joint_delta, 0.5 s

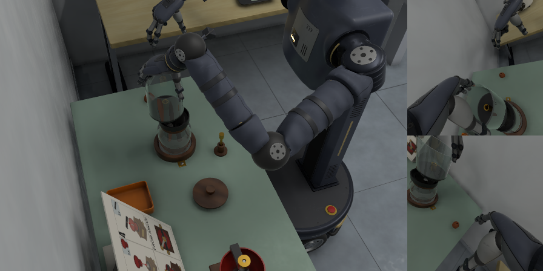R joints 83 71 -72 129 -110 73 -135, 470 -240 212, 0 0 -100, 97 26 0, 96, tips 15 -12 123, 24 106 124, 7 107 125, -10 40 66, -21 39 60. L joints 71 23 -45 97 70 -91 5, 554 39 267, 0 0 -100, -58 82 0, 96, tips 15 11 123, 21 -105 124, 4 -104 126, -13 -99 122, -28 -100 105. Torso joints 620. Camera 725 893 1107, -20 -60 -77, -95 31 1

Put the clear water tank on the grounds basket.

R500500500500500500500500t500500500i501500500m500500500l500500499 L482518501550495497523489t500472504i499516504m500510501r501502500l500500500
